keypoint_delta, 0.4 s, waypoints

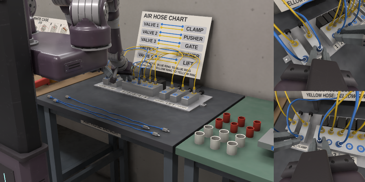R -57 549 1687, 21 72 66, 95 0 -31, 20. L -134 558 1746, 69 72 6, 10 0 -100, 20. Base. Camera 621, -1 34 94, 100 2 0

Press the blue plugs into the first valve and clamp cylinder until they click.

R502488508500500500500500500 L510486500500500500500500500 B500500500
